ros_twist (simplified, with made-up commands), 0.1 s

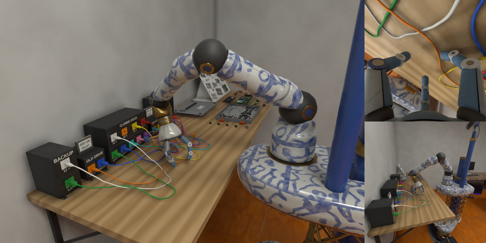R 451 107 30, -36 15 -92, 10 -98 -20, 70, tips 0 -42 145, 38 21 145, -37 21 145. Base. Camera 42 841 494, 43 -83 -34, -89 -45 -4

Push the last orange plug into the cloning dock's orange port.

twist: {linear: {x: -0.126, y: 0.021, z: 0.002}, angular: {x: 0.00, y: 0.00, z: 0.00}}
gripper: {position: 0.069}
thumb: {thumb_x: 0.000, thumb_y: 0.000, thumb_z: 0.000}
index: {index_x: 0.000, index_y: 0.000, index_z: 0.000}
middle: {middle_x: 0.000, middle_y: 0.000, middle_z: 0.000}
cmd_vel: {linear: {x: 0.000, y: 0.000}, angular: {z: 0.00}}
